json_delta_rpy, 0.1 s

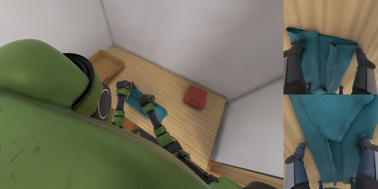R 386 154 19, 0 0 -100, -100 10 0, 126, tips 0 -77 144, 12 76 146, -12 76 146. L 401 364 19, 0 0 -100, 100 -5 0, 126, tips 0 77 145, 12 -75 146, -12 -76 146. Base. Camera 85 36 855, 38 25 -89, 55 -84 0

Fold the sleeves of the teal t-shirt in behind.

{"right": {"position": {"x": -1.8, "y": -0.1, "z": -0.2}, "thumb": {"thumb_x": 0.0, "thumb_y": 1.1, "thumb_z": 0.1}, "middle": {"middle_x": 0.0, "middle_y": -1.2, "middle_z": 0.3}}, "left": {"position": {"x": -1.3, "y": 0.5, "z": -0.3}, "thumb": {"thumb_x": 0.0, "thumb_y": -4.1, "thumb_z": 1.4}, "index": {"index_x": 0.0, "index_y": 3.6, "index_z": 1.1}, "middle": {"middle_x": 0.0, "middle_y": 4.9, "middle_z": 1.8}}}
